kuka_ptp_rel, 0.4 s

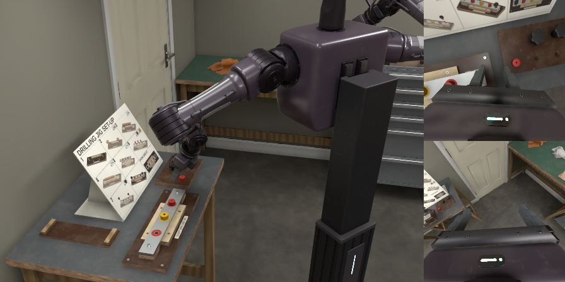R joints 96 128 -61 134 -65 27 -81, 362 -412 517, 71 24 -66, 26 -96 -7, 110. L joints 12 70 -49 113 -40 -49 -52, 401 342 88, 37 19 -91, 46 -89 0, 42. Torso joints 921. Base. Camera -833 950 968, 75 -46 -47, -53 -85 -1

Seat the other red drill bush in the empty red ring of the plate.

R: PTP_REL {A1 0.09, A2 0.19, A3 0.04, A4 0.09, A5 -0.03, A6 0.13, A7 -0.04}
L: PTP_REL {A1 5.75, A2 -9.40, A3 -1.01, A4 -6.54, A5 -2.82, A6 -1.30, A7 -8.31}
